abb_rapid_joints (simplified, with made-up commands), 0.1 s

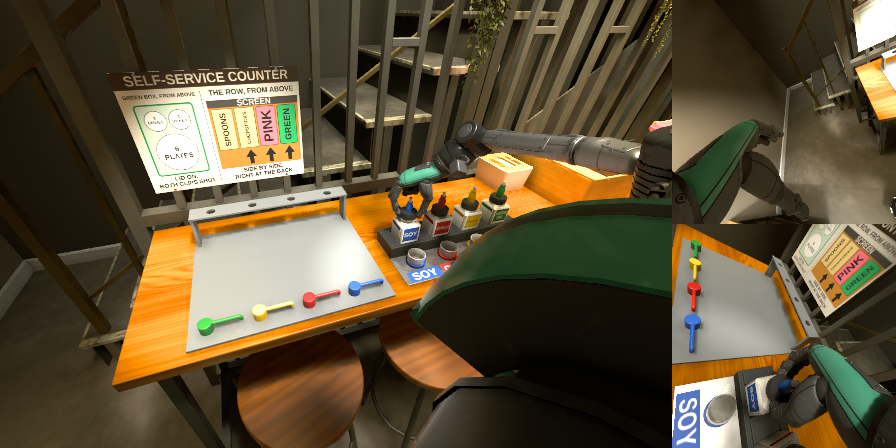R joints 62 101 -78 77 131 -53 -60, 364 -619 120, 0 0 -100, 93 36 -1, 35, tips 15 21 124, 24 70 125, 6 71 126, -10 42 56, -22 42 51. L joints 22 118 24 99 118 -92 19, 326 375 537, 0 0 -100, -100 0 0, 96, tips 15 12 123, 21 -106 124, 4 -106 125, -13 -107 122, -28 -104 102. Torso joints 399. Base. Head -45 36. Camera 67 -62 523, 57 -57 -59, -71 -71 1
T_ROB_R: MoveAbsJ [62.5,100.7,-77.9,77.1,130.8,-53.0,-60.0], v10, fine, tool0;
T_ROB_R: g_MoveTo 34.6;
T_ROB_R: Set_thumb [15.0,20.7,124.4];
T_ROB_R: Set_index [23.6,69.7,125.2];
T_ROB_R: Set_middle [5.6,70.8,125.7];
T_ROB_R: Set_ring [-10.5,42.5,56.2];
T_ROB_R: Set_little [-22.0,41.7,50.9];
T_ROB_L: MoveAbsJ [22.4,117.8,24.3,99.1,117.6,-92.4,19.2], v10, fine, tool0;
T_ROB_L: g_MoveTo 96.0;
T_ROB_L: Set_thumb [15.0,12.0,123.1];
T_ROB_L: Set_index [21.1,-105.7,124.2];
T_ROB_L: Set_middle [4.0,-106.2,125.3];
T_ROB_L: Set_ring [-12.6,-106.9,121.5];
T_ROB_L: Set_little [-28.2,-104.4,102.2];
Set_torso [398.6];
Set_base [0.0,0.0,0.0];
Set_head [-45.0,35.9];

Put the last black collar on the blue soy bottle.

T_ROB_R: MoveAbsJ [56.4,106.5,-75.2,88.6,117.9,-38.3,-30.3], v500, fine, tool0;
T_ROB_R: g_MoveTo 20.0;
T_ROB_R: Set_thumb [16.7,35.8,121.3];
T_ROB_R: Set_index [22.7,62.2,124.1];
T_ROB_R: Set_middle [5.4,64.9,124.2];
T_ROB_R: Set_ring [-10.7,42.8,56.1];
T_ROB_R: Set_little [-21.6,41.7,50.9];
T_ROB_L: MoveAbsJ [22.3,117.9,24.3,99.1,117.6,-92.3,19.2], v10, fine, tool0;
Set_base [-0.1,0.1,0.0];
